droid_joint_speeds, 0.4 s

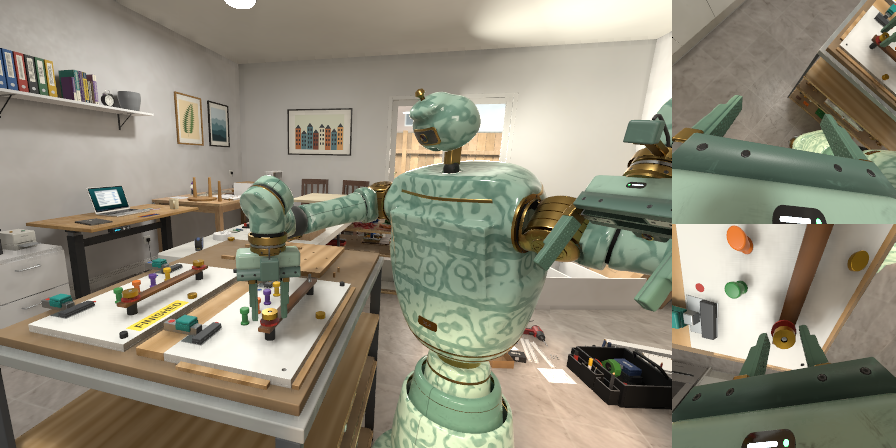R joints 92 10 -64 75 128 -142 -134, 573 -45 91, 0 0 -100, -93 36 0, 42. L joints 149 100 -88 134 146 -115 55, 369 372 254, 54 -22 -81, -38 -92 -1, 110. Torso joints 226. Base. Camera 809 489 376, -57 -80 -20, -81 58 2

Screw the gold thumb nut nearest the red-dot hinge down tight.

[-0.01, 0.01, 0.00, 0.01, 0.00, 0.00, 0.00, 1.00, 0.00, 0.00, 0.00, 0.00, 0.00, 0.00, 0.00, 0.00, 0.000, 0.000, 0.000, 0.000]
